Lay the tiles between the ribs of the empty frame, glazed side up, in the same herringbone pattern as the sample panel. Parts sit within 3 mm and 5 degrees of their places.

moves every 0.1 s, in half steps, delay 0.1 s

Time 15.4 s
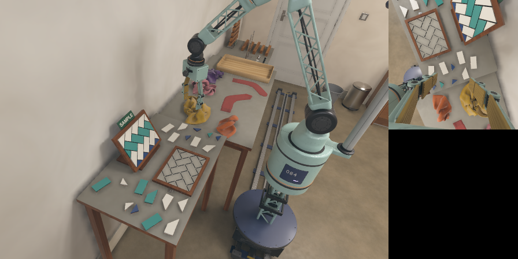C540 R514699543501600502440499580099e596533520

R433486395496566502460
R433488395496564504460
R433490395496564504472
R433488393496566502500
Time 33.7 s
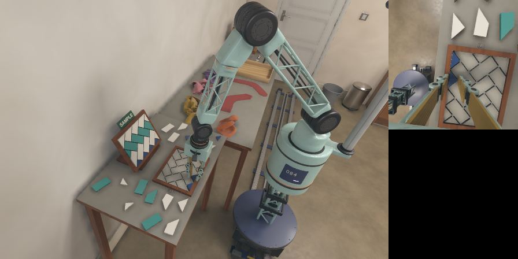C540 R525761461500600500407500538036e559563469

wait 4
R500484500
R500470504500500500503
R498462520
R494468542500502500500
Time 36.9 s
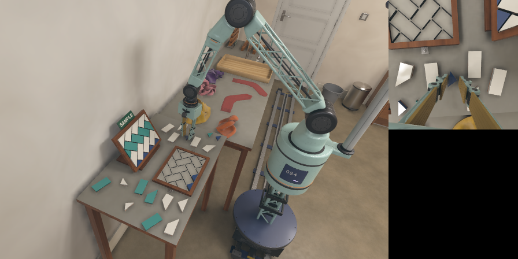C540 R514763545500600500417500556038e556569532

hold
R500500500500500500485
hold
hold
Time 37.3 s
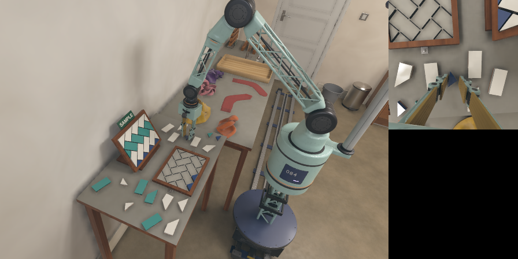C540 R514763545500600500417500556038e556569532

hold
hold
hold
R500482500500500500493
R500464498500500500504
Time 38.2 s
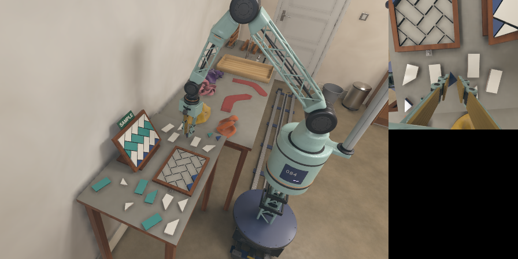C540 R515755542499600500417499555027e561563528

R531474374500488500500
R533484372498488498500
R533494372496488498500
R533500372496488498500
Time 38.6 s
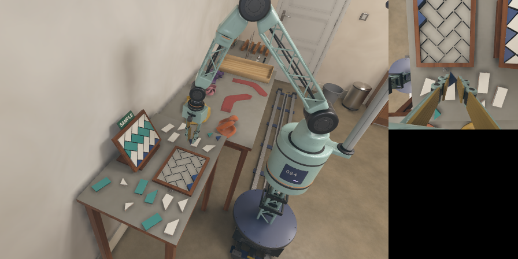C540 R521749518499600502413498549027e564555511

R533506372496488498500
R533512372496490498500
R529522382496490498500
R525528400496492498500
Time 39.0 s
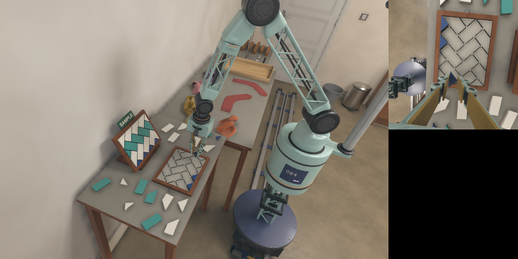C540 R527750492499600502409498542027e565554491

R517530434494494498500
R510526466
R504518488
hold
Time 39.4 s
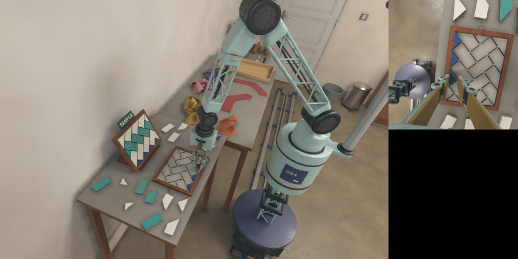C540 R532756477500600501407499538027e562557480

R498500500500500500500
hold
hold
R498512500
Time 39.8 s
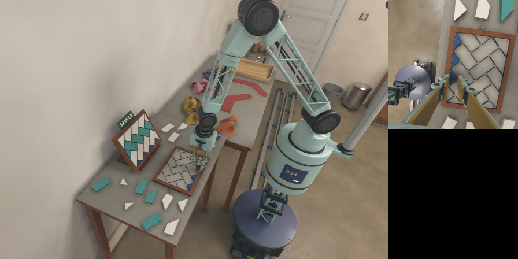C540 R532757476500600500407500538027e562558480

R500522500
R500524500
R500514500
R500506500
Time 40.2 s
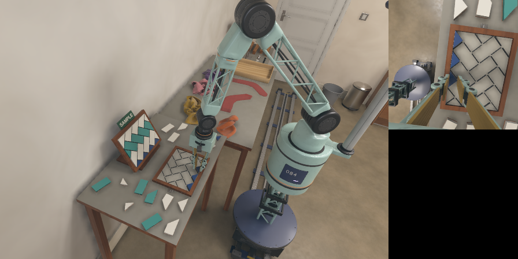C540 R532760476501600500407500538027e559561480

hold
hold
R498500500500500500510
R498500500500500500508
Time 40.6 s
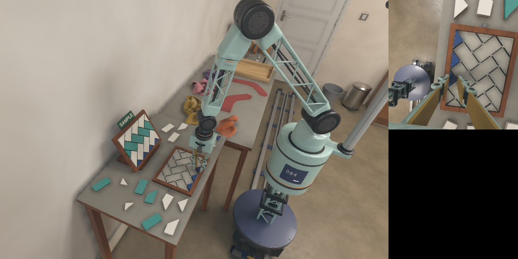C540 R532761476500600500407500538027e559561480

hold
hold
hold
hold
R502486500
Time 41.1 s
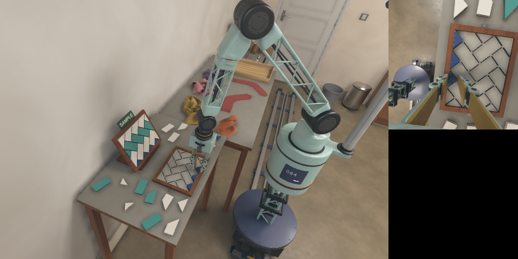C540 R531761476500600500407500538035e559561480

R502470502500500500503
R508462516
R516468536500502500500
R531476568500504500500
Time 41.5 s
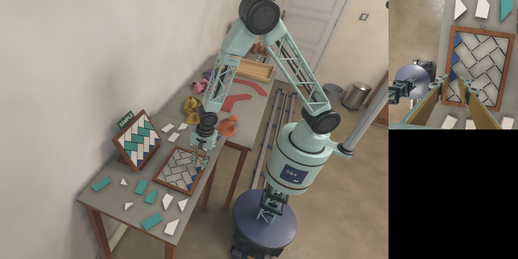C540 R532755478500600501407500538037e562557481

R545480596500504500500
R551486612500506500500
R553490616500506498500
R553494614502506498500
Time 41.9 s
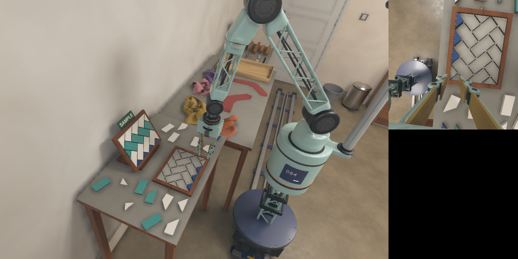C540 R541751498499600499409499541038e567552495

R553498614502506498500
R553502614502506498500
R553506616502504498500
R553510614502504498500
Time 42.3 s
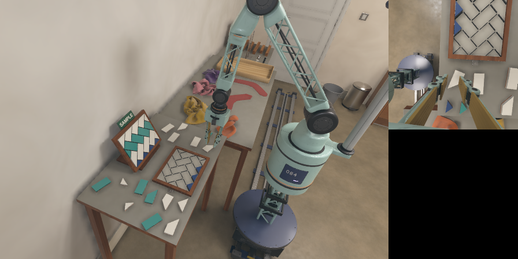C540 R552751521499600499411499545038e571550515

R553514610502504498500
R543518600500502498500
R535522584500502498500
R518520556
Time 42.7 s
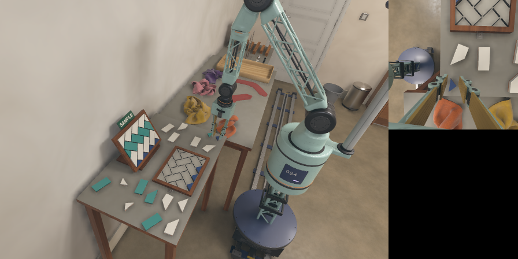C540 R563755543499600500412499548038e574552536

R506516532500502498500
R496506514
hold
hold
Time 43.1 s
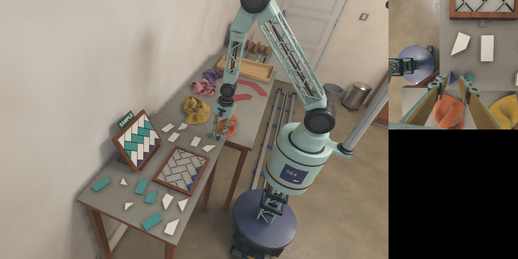C540 R565759549500600500413500549038e573556545

hold
hold
hold
R500514500
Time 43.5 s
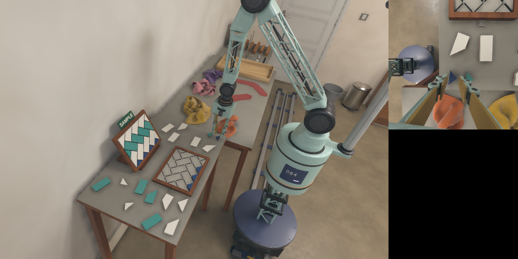C540 R565758549500600500413500549038e573556545

R500528502
R500530502
R500518502
R502508498
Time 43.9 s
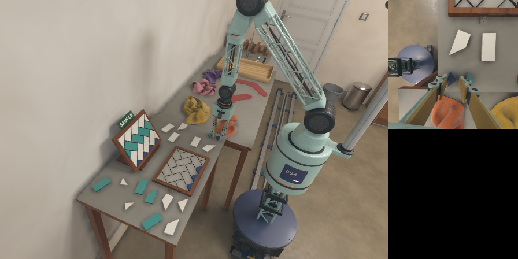C540 R565763549500600500413501549038e570560547

hold
R500500500
R500498502500498502485
hold
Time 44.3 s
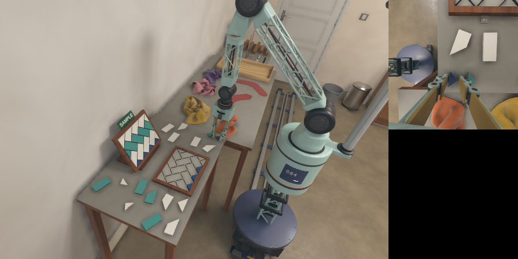C540 R565763549500600500413500549038e569561547

R500500500500500500500
hold
R500500498500500500492
hold
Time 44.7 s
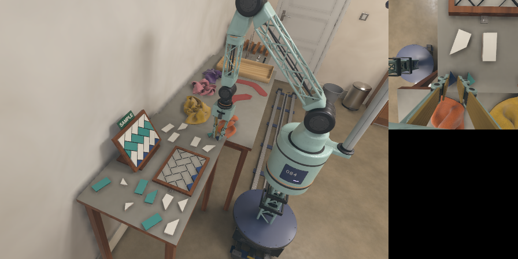C540 R565763549500600500412500548027e569561547

R500500500
R500500502500500500504
hold
R500500500
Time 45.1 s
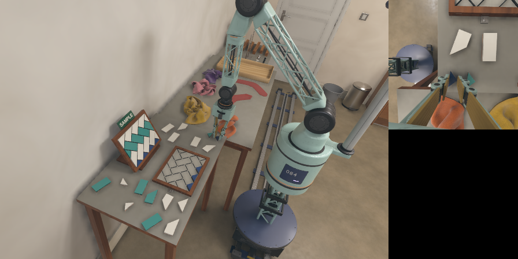C540 R565763549500600500412500548027e569561547

hold
hold
hold
R500482500
R500466498
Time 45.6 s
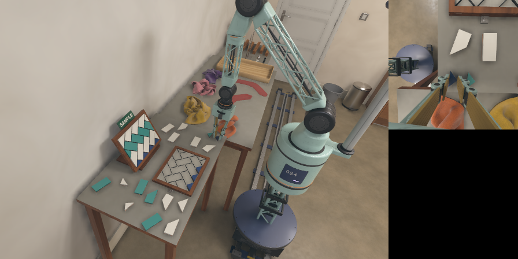C540 R565763549500600500412500548027e569561547

R496456488
R488458474
R471460440500496498500
R457462412500494498500
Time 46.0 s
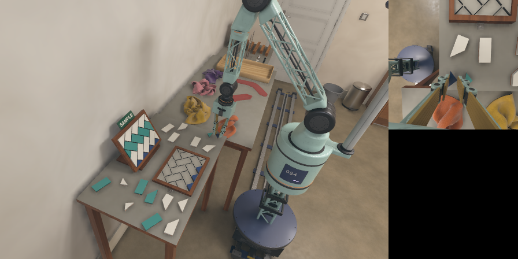C540 R564756547499600500412499548027e575554542

R449474392500494498500
R447484388500494500500
R447494386498494502500
R447500386496494502500
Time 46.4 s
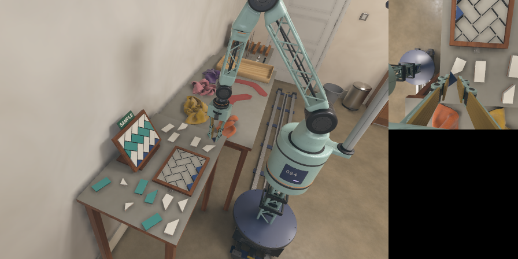C540 R554749527501600501410500544027e573549521

R447508386496494500500
R447514388496496500500
R453522398496496502500
R461526416496496502500
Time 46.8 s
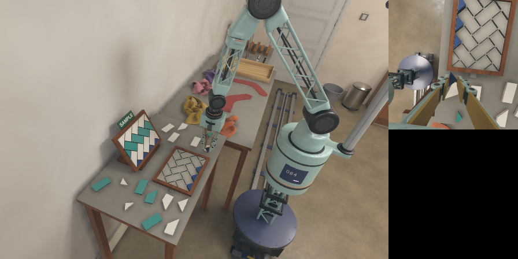C540 R543750504501600502408500540027e568551501

R476528444496498502500
R488526470496498502500
R496516490
R498508498
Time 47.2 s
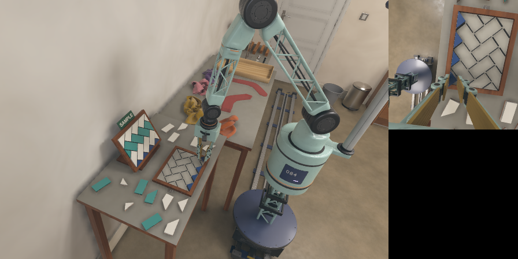C540 R538756492501600502407500537027e563556491

hold
hold
R500510502
R500520502
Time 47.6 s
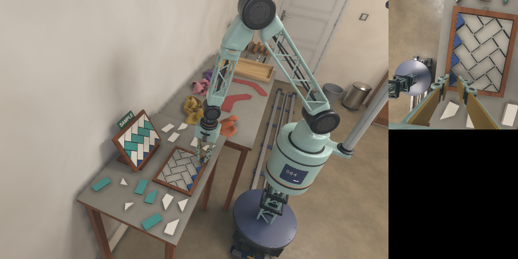C540 R537756491500600500407500537027e562556492

R500522500
R500514500
hold
R498504500
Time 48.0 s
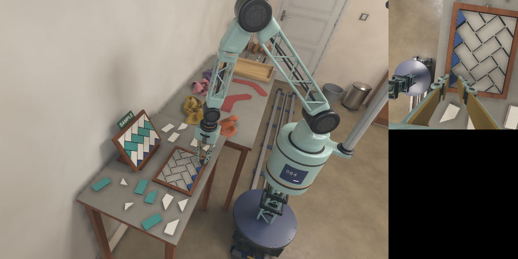C540 R538760492500600500407500537027e559559492

hold
hold
R500502500500500502510
R498500500500500500508
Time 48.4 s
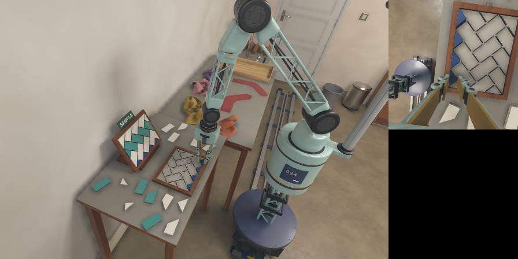C540 R538760492500600500407500537027e559560492

hold
hold
hold
hold
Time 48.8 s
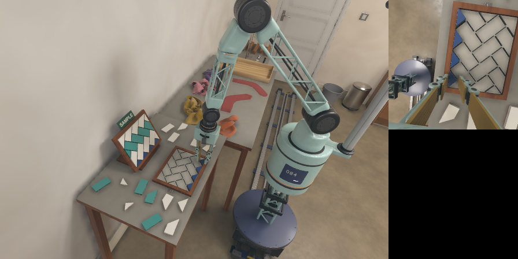C540 R537760492500600500407500537035e559560492

R502486500
R500470502500500500517
R496462522
R490466548
R487476588
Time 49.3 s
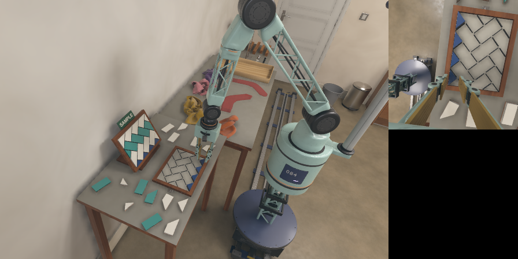C540 R537755493500600500407500537044e563556493

R481482616500498500500
R479494636
R477504636
R481516626502498500500
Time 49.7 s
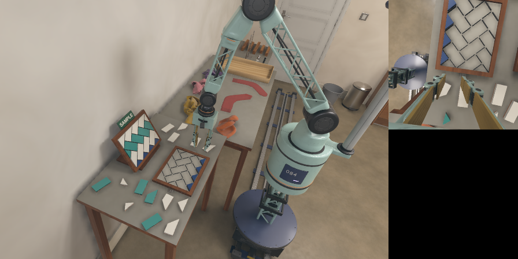C540 R534752515500600499407500536052e566554511

R483524610
R491528576
R492528542
R498518516
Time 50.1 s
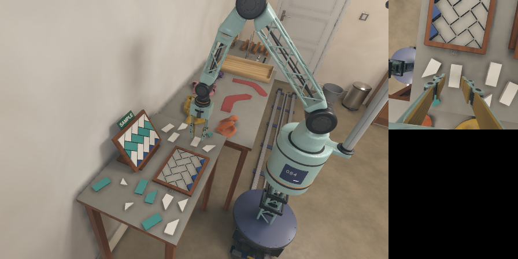C540 R530756537500600498406501535052e564559529

R500508504
hold
hold
R500516500
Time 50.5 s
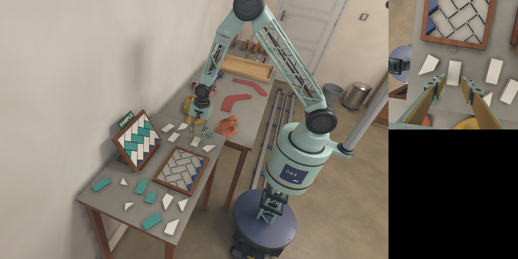C540 R530758539500600499406500535052e563560529

R500528500
R498530500
R500518500
R502508500
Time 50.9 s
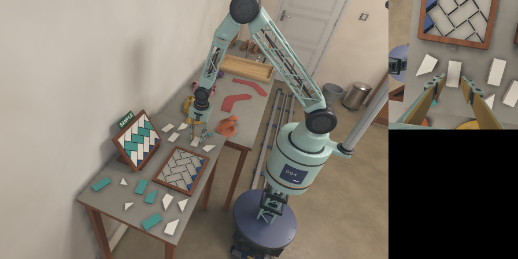C540 R530762539500600500406500535052e560564530

hold
R500500500
R498500500500500500486
hold
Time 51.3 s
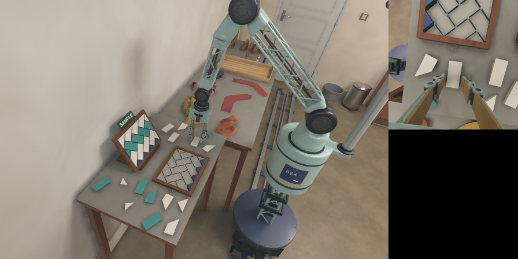C540 R530763539500600500407500535052e559565530

R500500500
hold
R500500500500500500493
hold
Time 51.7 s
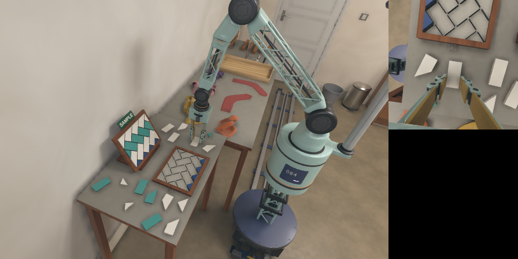C540 R530763539500600500406500535042e559565530

hold
R500500500500500500504
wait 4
R500482500
R500464498
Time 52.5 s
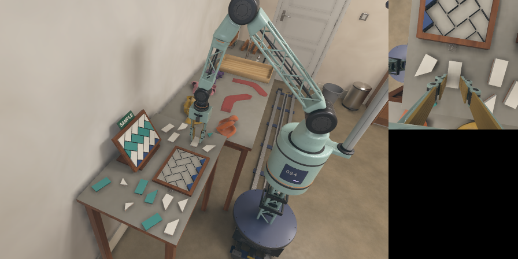C540 R530763539500600500406500535041e559565530

R498452482500494500500
R492454460500488500500
R483458420500476500500
R477464384500466500500
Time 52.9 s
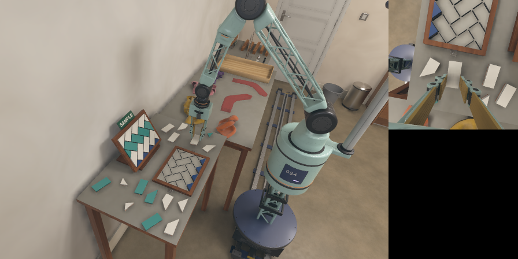C540 R529754533500600500405500530041e564558526

R473476364500462498500
R471486362498460498500
R471494362496460500500
R471498362496460500500
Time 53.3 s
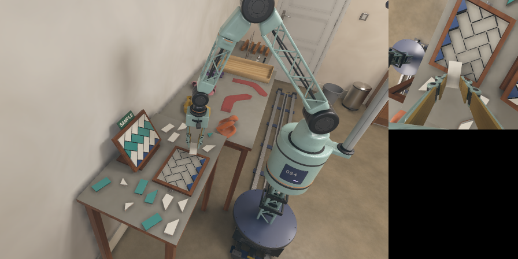C540 R523749506501600502400501503041e564554505

R473504362496460500500
R473512364494460500500
R475520374494462502500
R479528390494468500500
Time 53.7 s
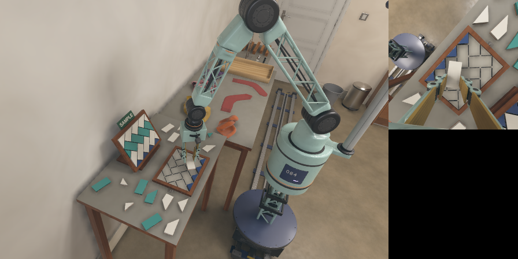C540 R517751478501600503403501474041e563556484

R485530424494478500500
R492528458494488500500
R496518486
hold
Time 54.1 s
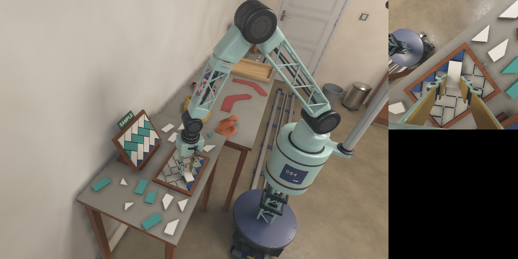C540 R515756464501600501408501461041e559562472

R500502502
hold
hold
hold
R500510500
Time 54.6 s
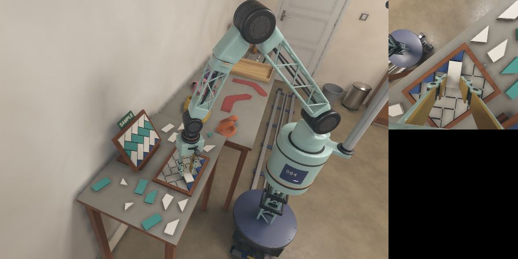C540 R515757464500600500408500461041e558563473

R500520500
R500522500
R500514500
hold
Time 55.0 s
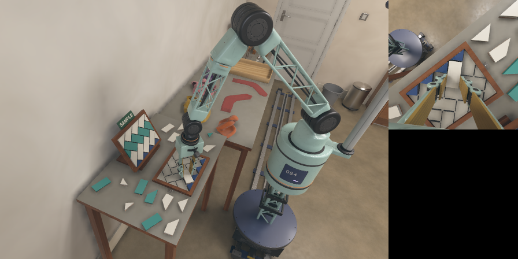C540 R515760464501600500408501461041e556565473

hold
hold
R500500500500500500510
R500500500500500500507
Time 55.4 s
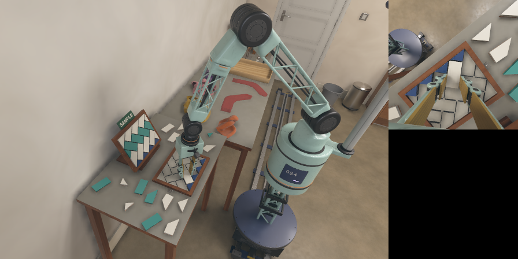C540 R515760464500600500408500461041e556566472

hold
hold
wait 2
R500486500
R500470504500500500503
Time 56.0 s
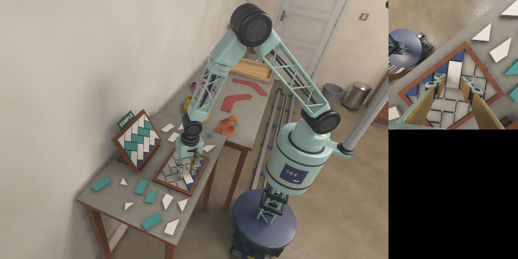C540 R515760464500600500408500461049e556566472

R496462518500504500500
R490468540500512500500
R479476576500524500500
R473478606500532500500
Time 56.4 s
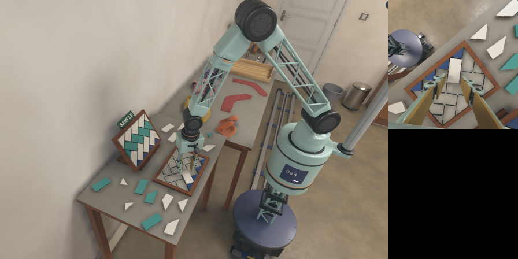C540 R514754468500600500407500465052e559561476

R469486624500536500500
R469492626500538500500
R469496626502538500500
R469500626504538500500
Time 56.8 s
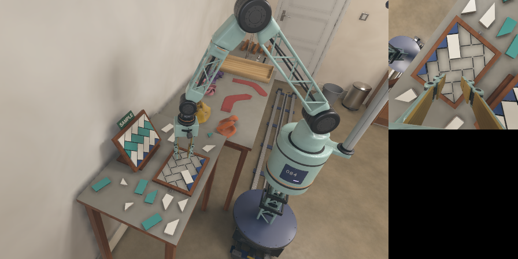C540 R508751492500600499401500488052e559560494

R469504626504536500500
R469506626504536500500
R467510626504538502500
R469514622504538502500
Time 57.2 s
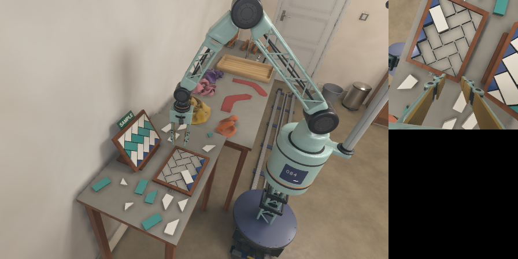C540 R501751518501600498401501515052e557563512

R473520612504534500500
R477526596504528500500
R483528564504518502500
R490526534504510502500
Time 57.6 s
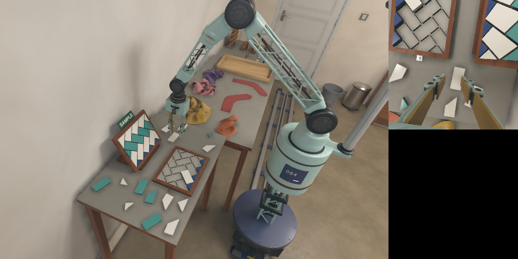C540 R496754541501600498408502539052e554569527

R496514512
hold
R500500498504500502500
hold
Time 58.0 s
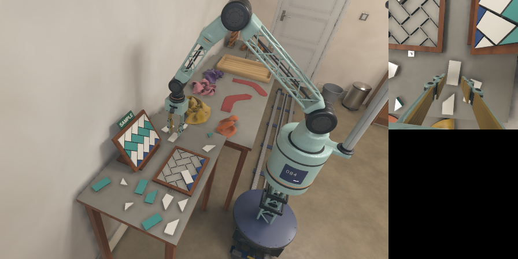C540 R494758545501600499410501543052e553572530

hold
R500516498
R500528498
R500530500
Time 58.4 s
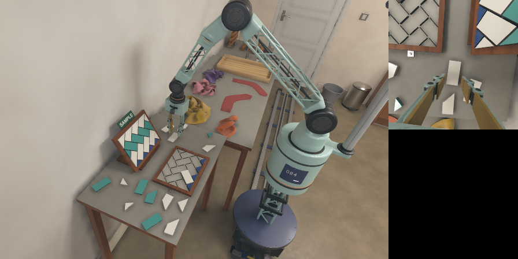C540 R494759545500600500410500543052e552572529

R500518500
R500508500
hold
hold
